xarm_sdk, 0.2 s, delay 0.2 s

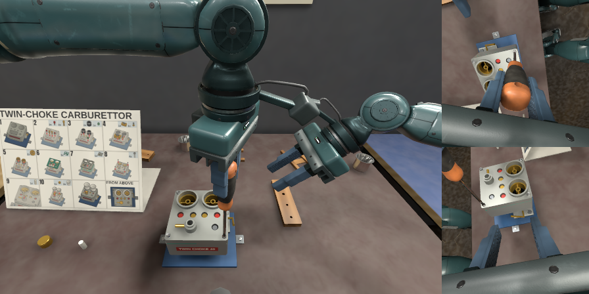R 415 -118 219, 1 72 -70, 100 0 1, 43. L 334 -9 290, -1 1 -100, -90 45 1, 31. Base. Head 0 37. Camera 116 0 520, 80 0 -60, 0 -100 0
right.set_servo_cartesian([415.2, -117.9, 218.9, 179.3, -45.7, 90.5])
right.set_gripper_position(334)
left.set_servo_cartesian([334.5, -8.9, 290.2, 179.6, 0.1, -116.4])
left.set_gripper_position(237)
base.move(0.0, 0.0, 0.0)
head.move(-0.1, 37.0)

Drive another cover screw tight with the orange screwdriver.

right.set_servo_cartesian([415.2, -117.9, 219.0, 179.3, -45.7, 90.5])
left.set_servo_cartesian([334.6, 0.4, 314.6, 179.6, -0.1, -99.1])
left.set_gripper_position(0)
base.move(-0.1, 0.2, 0.0)
